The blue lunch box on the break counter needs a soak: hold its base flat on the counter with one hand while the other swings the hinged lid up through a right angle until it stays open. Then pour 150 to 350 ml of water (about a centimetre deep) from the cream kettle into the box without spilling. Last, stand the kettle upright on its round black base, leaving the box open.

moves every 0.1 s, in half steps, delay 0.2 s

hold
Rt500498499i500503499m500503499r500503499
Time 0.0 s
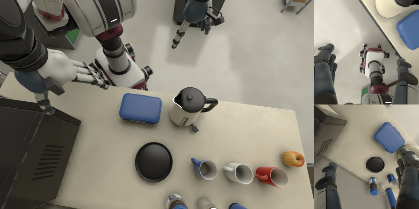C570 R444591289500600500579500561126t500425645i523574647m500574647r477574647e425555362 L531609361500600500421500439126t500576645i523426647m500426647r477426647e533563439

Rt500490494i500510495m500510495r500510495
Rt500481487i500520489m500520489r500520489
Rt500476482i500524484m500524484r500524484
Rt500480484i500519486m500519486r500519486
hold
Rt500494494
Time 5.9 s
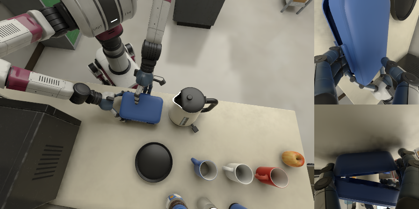C570 R459684313572569501504495600126t500424644i523571647m500571647r477574646e360588316 L480665318477581446468441426066t500541645i523456647m500457647r477457647e508566408

Rr500490503 L494476467500504500500e492508488
Ri500499500m500499500 L494478467501504501500
L494480467501504501500
L494482473501504499500
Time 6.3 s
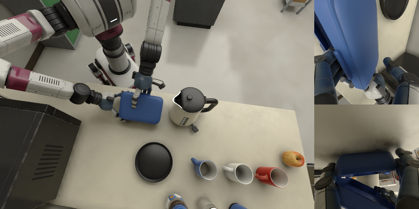C570 R459684313572570501503495600124t500425645i523567648m500567648r477574646e361588316 L479659311476581447466442426073t500546645i523455647m500455647r477455647e506567406

L497486479
hold
L500498497
hold
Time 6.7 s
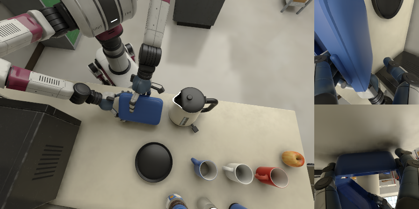C570 R459684313572570501504495600124t500425645i523566648m500566648r477574646e361588316 L477656306474582449464443426073t500546645i523455647m500455647r477455647e504569404

hold
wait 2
Rt500507502r500489503 Le516508499
L500500497t500497500i500503500m500503500r500503500
L500496492t500488500i500512500m500512500r500512500
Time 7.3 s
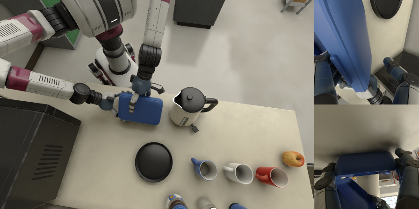C570 R459684313572570501503495600124t500425645i523566648m500566648r477574646e361588316 L477655305474582449464443427073t500546645i523455647m500455647r477455647e505569404

R499502501 L498488483500502500500i500512500m500512500r500512500
L497482473t500499500i500501500m500501500r500501500
L497482465500502500500t500495499i500502500m500502500r500502500
R500502500t500509503i500499500m500499500r500488504 L494486462t500492498i500504499m500504499r500504499
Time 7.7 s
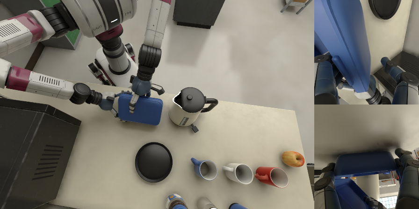C570 R459684313572570501503495600124t500425644i523566648m500566648r477573646e361588316 L477654304474582449463443427057t500538645i523463647m500464647r477464647e506571403

L495490459t500489498i500507499m500507499r500507499
L496496460
L496502463499500501500t500493499i500505500m500505500r500505500
L497506465496500501500t500504502i500500501m500500501r500500501
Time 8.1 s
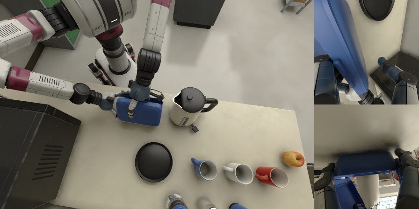C570 R459684313572570501503495600123t500425644i523565648m500566648r477574646e361588316 L476651294474582449463443427044t500530644i523468646m500468646r477468646e503576397

L497508467t500505502
L497512470
L495514474499500501500m500499500r500499500
L497512479
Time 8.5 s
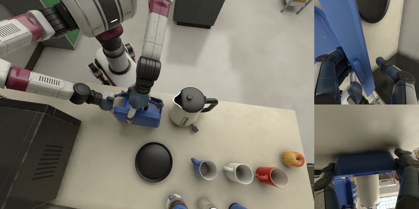C570 R459684313572570502503495600123t500425644i523565648m500566648r477574646e360588316 L476652288473581448463442428043t500530645i523469647m500470647r477470647e501581393

Rt500507503r500487504 L498510483t500501500e502524490
L499506490497500500500
hold
hold
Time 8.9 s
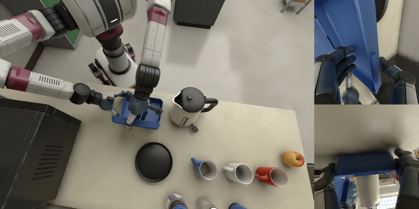C570 R459684313572570502503495600123t500425644i523565648m500566648r477573646e360588316 L475654283472581448463441428046t500533645i523469647m500469647r477469647e501588390

hold
R500500500
hold
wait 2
R500502500t500507502r500488503 L501496499t500501499i500498500m500498500r500498500
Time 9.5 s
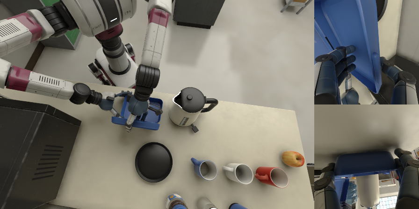C570 R459684313572570502503495600123t500425645i523565648m500565648r477573646e360588316 L475655283472580447463440429047t500534645i523469647m500469647r477469647e501587390

Rt500503501r500495502 L501492499t500510499i500490500m500490500r500490500
Rt500499500r500501500 L499486499t500519500i500482500m500482500r500482500
Rt500498500i500502500m500502500r500502500 L499480501t500524500i500476500m500476500r500476500
R496500501t500497499i500504500m500504500r500503499 L500470503t500525500i500477500m500477500r500477500
R490498501t500497498i500505499m500505499r500503498 L501460510i500482500m500482500r500482500
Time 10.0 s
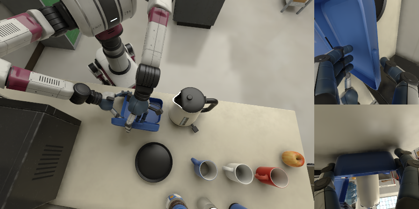C570 R459684313571570502503494600125t500423644i523565648m500566648r477575646e360588316 L475653283472580447463440429070t500545645i523456647m500456647r477456647e500586390

R483496502t500492495i500512495m500512495r500508495 L503450524t500512499i500490499m500490499r500490499
R474494505t500487492i500518490m500518490r500513492 L508446539499500501500
R464492506t500490493i500516491m500516491r500511493 L520452557491500502500t500503500
R459490505i500511493 L531466572483502505500
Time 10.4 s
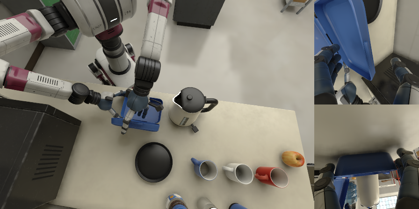C570 R457684314571570502503494600126t500420642i523572647m500572647r477578644e358588316 L475645285473580447463440429110t500564645i523436647m500436647r477436647e501581393

R457486507m500505497 L546482585471502510500
R460484507 L557494594461502514500
R470486506 L563504600454504515500
R481490504m500501499 L563510600451504518500
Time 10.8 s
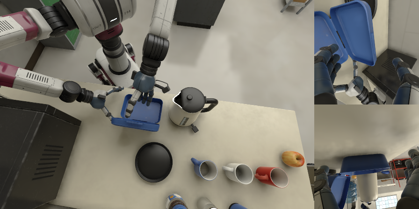C570 R447681315572570502503494600126t500410636i523588637m500588638r477589637e347586322 L483637302469568434466427440115t500567645i523435646m500435646r477435646e520567416

R493496501 L564514599451504518500
L564512596450504516500e645650630
R500500500 L559510587453504514500
L552510577459504511500
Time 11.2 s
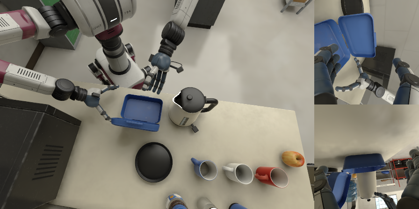C570 R444679316572570502503494600126t500410635i523589637m500589637r477589637e344585324 L495638320462541417474409467115t500567645i523434646m500435646r477435646e545580435

L546512561466504504500
L539514543475502496500
L531514528481502491500
L523512522485502489500
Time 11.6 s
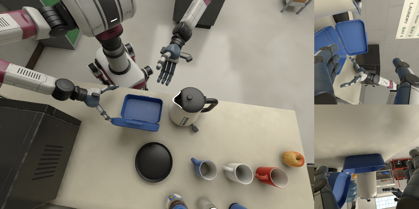C570 R444679316571570502503494600126t500410635i523589637m500589637r477589637e345584324 L506638337458511410480402497115t500567645i523434646m500435646r477435646e563614459

L532518520484500480500
L539522516480500464500
L545528513478498452500e476598533
L545526510478498447500e478574526
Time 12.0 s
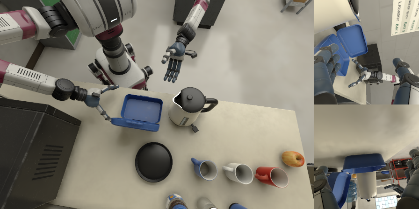C570 R444679316571570502503494600126t500410635i523589637m500589637r477589637e345584324 L514642343459504409466407511115t500567645i523434646m500435646r477435646e562640472

L544526509478498447500e481554520
L544526506481498447500e484540518
L544524500482496446500e492514512
L543522490485492446500
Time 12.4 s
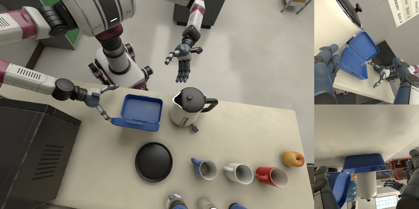C570 R444679316571570502503494600126t500410635i523589637m500589637r477589637e345584324 L522647345461505408437426523115t500567645i523434646m500435646r477435646e558651477

L538520479489488450500
L534516469493486454500e511476479
L530512464495486459500e510480472
L530512462497486459500
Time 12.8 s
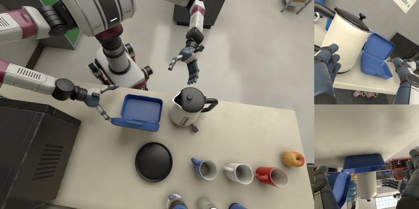C570 R444679316571570502503494600126t500410635i523589637m500589637r477589637e345584324 L532652342470510405410462524115t500567645i523434646m500435646r477435646e559649476

L531512457496484457500
L527510464497486465500
L521506475500488476500
L510502488499492487500
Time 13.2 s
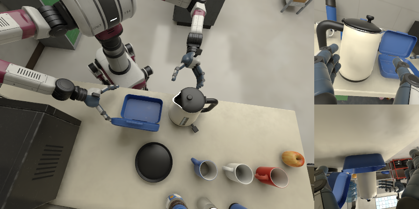C570 R444679316571570502503494600126t500410635i523589637m500589637r477589637e345584324 L538655333484514402402492515115t500567645i523434646m500435646r477435646e558654468

hold
hold
hold
L500500500
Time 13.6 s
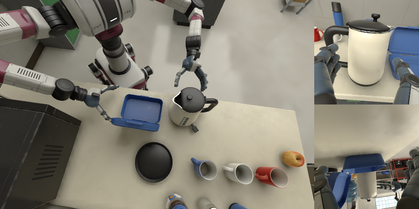C570 R444679316571570502503494600126t500410635i523589637m500589637r477589637e345584324 L540655331489515402401500511115t500567645i523434646m500435646r477435646e557657467

Lt500504498i500496499m500496499r500496499
Lt500515494i500484495m500484495r500484495
Lt500527487i500474490m500472489r500472489
Lt500530483i500473487m500473487r500473487
Lt500522485i500478486m500478486r500478486
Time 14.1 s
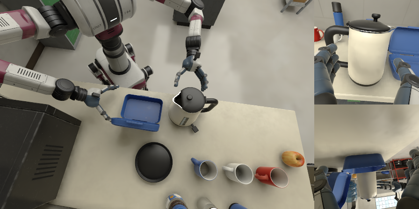C570 R444679316571570502503494600126t500410635i523589637m500589637r477589637e345584324 L541655331489515402401500511124t500571643i523429645m500429645r477429645e557657467

Lt500514489m500488491r500488491
hold
hold
L499502490t500498502i500503502m500503502r500503502
